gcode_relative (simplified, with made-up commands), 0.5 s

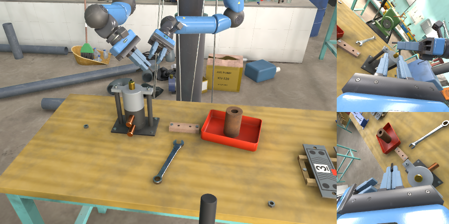R 565 101 245, -18 65 -74, 90 -19 -39, 5. L 473 92 238, 95 20 -24, 30 -74 59, 26. Base. Camera 1307 555 662, -73 -36 -58, -43 90 -2

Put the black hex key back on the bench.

T1 G91 G1 X-10.7 Y-6.5 Z4.8 A9.4 B17.8 C-11.4 S0.0
T2 G91 G1 X-8.0 Y-19.6 Z1.7 A6.9 B-3.1 C-4.4 S25.9
